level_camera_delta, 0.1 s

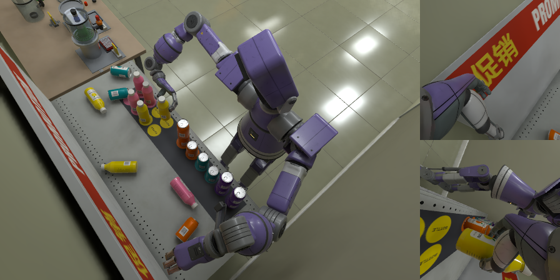R -149 1078 672, -21 36 -91, 97 1 -23, 47, tips 15 16 124, 21 78 125, 4 78 126, -13 78 122. L -18 815 12, -12 99 -9, 93 15 34, 77, tips 15 -1 125, 21 -93 125, 4 -92 125, -13 -93 121. Base. Camera 1214, 6 90 42, 100 -7 0

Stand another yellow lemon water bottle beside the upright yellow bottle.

R501522501500501500485t499529492i499483497m500490498r500496499 L500500500500500500499t500499500i500500500m500501500r500501500 B500500500
